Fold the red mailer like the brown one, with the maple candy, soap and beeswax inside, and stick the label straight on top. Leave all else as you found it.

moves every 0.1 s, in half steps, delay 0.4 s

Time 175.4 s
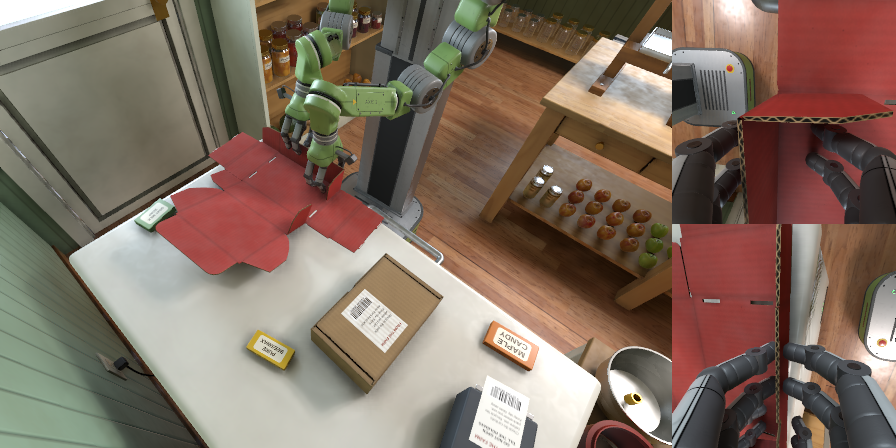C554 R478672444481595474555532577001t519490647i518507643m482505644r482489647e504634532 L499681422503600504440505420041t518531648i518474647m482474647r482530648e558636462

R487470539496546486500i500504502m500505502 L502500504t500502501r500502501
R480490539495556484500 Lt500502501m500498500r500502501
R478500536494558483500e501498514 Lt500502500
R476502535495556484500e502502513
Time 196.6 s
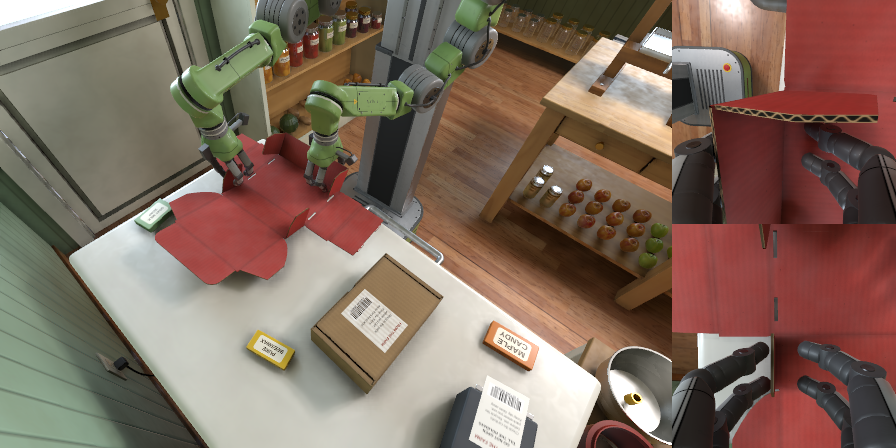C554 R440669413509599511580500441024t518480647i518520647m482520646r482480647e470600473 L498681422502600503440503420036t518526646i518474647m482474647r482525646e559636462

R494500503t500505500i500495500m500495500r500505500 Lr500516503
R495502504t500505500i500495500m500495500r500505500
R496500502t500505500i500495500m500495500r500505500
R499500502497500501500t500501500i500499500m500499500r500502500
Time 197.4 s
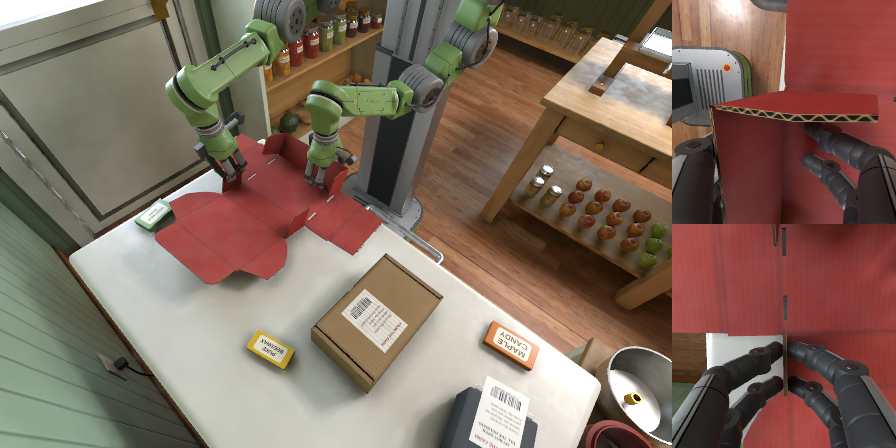C554 R437669414508599511579500439000t518493647i518510647m482509647r482492647e469600474 L498681422502600503440503420036t518526646i518474647m482474647r482526646e559636462

R518498522470500524500t500513493 Lr500517504
R518500522470500524500r500517491
R518502522471500523500
R518504522469500522500
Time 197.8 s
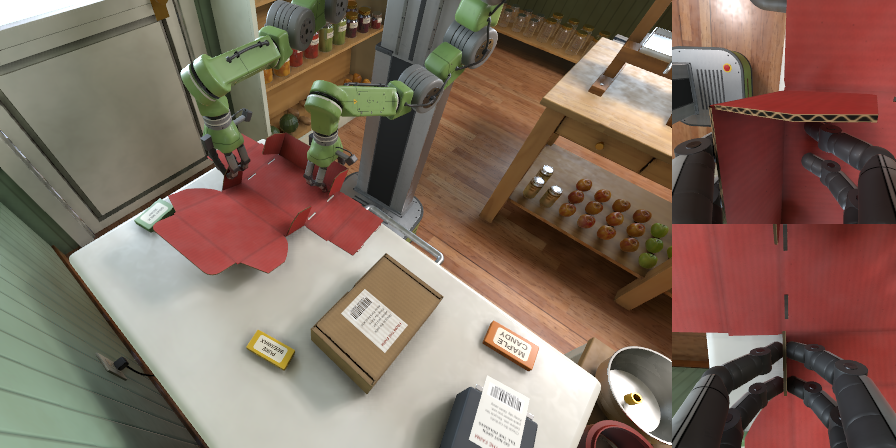C554 R439668416499600499579500439000t518494646i518508646m482508646r482494646e476611485 L498681422502600503440503420036t518526646i518474647m482474647r482526646e559636462

R517508523476500518500 Lt500503501
R517514523
R518522522504500498500
R517532519512500491500
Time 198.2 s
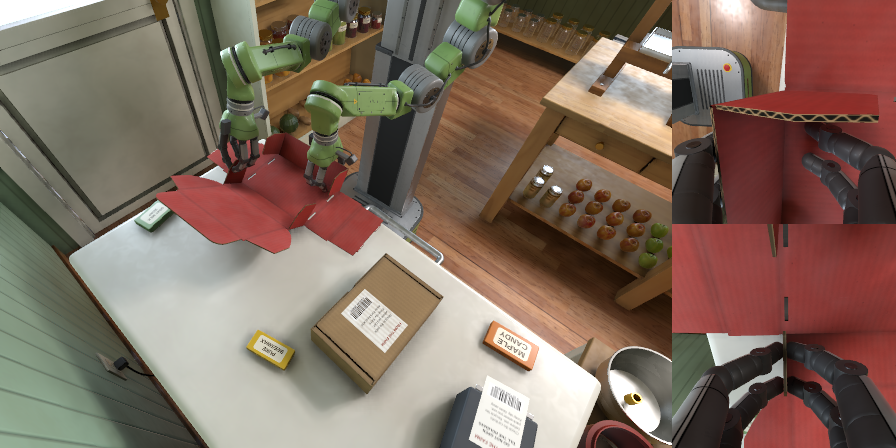C554 R442668420481595476579500439000t518494646i518508646m482508646r482494646e487627502 L498681422502600503440504420036t518526647i518474647m482474647r482526646e559636462

R515542518520500486500m500483493 Lr500518503
R515552518523498483500
R510560515523498483500
R507564511523498483500
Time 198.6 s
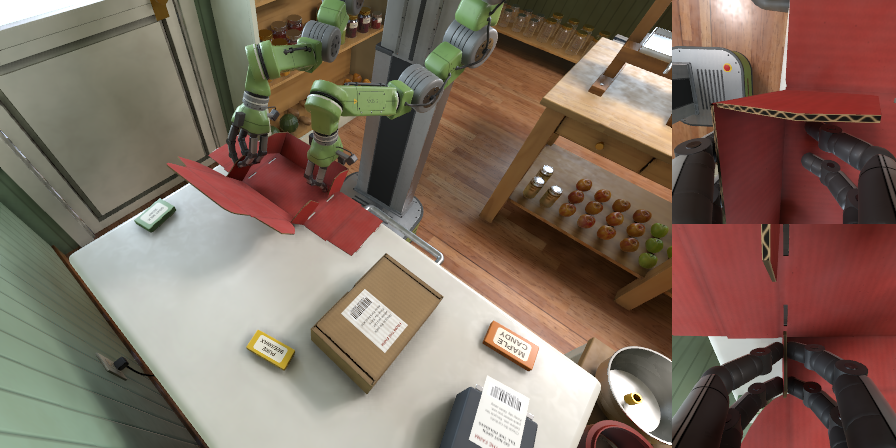C554 R445669424474590466579500439000t518494646i518508646m482507645r482494645e493633513 L498681422502600503440504420036t518526647i518474647m482474647r482525647e559636462

R504558505520500486500m500483492r500518492 Lr500517503
R500542500 Lt500500501r500516503
R499530497508500493500
Lt500499501r500515503
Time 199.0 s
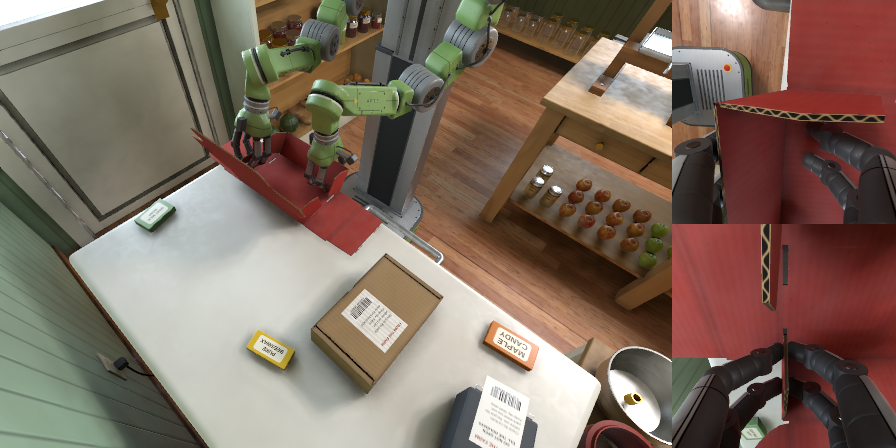C554 R447674428481595475579500439000t518495646i518508646m482506645r482493645e491632510 L499681422502600503440503420037t518527647i518474647m482474647r482527647e559636462

hold
R498528499506498497500
L502516497506500494500t500498500r500514503
L505500496508504493500
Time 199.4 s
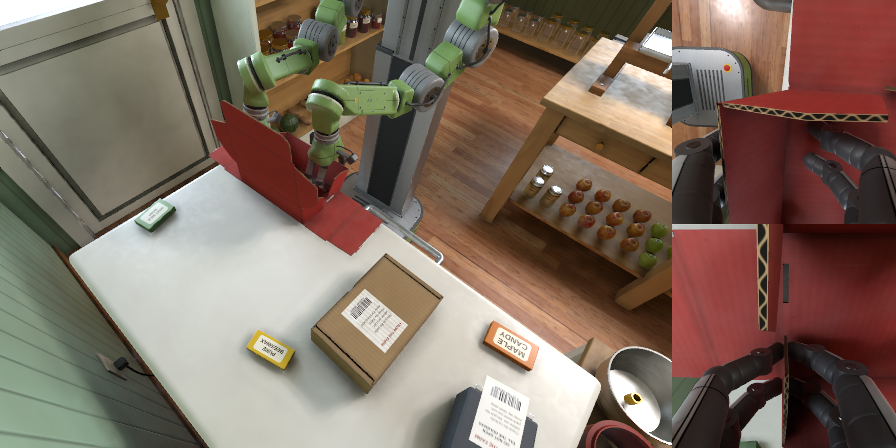C554 R448678429485597481579500439000t518495646i518508646m482506645r482493644e490631508 L499681422502600503440503420038t518528647i518474647m482474647r482528647e559636462

L510480499508504493500t500497499r500513502
L517458510t500499499r500508501
L521438523r500493498
L523424529503500499500r500488498
